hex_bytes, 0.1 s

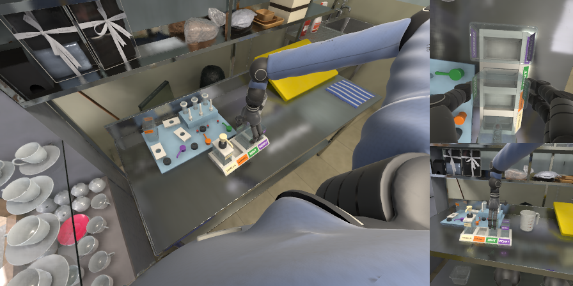R 171 694 579, 0 100 0, 61 0 -79, 97, tips 0 -62 176, 15 57 178, -15 57 178. Head -24 53. Camera 806, 0 80 59, 100 0 0

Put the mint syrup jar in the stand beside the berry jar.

8027FF80480080080076B800800800800800800800800800800800
